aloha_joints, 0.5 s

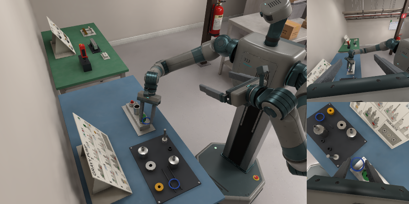R joints 37 50 -30 114 -121 96 16, 603 -336 125, 30 13 -94, 41 -91 0, 56. L joints 74 24 -24 95 -60 88 -20, 547 37 577, -24 -92 -31, -97 22 9, 128. Torso joints 799. Base. Camera 1185 405 1076, -50 -57 -65, -75 66 -1
[1.294, 0.416, -0.421, 1.656, -1.045, 1.538, -0.348, 1.00, 0.647, 0.866, -0.518, 1.994, -2.105, 1.675, 0.279, 0.44, 0.799, 0.000, 0.000, 0.000]

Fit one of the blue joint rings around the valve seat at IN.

[1.295, 0.416, -0.421, 1.653, -1.045, 1.539, -0.349, 1.00, 0.532, 0.982, -0.418, 1.993, -2.082, 1.615, 0.306, 0.36, 0.799, 0.000, 0.000, 0.000]
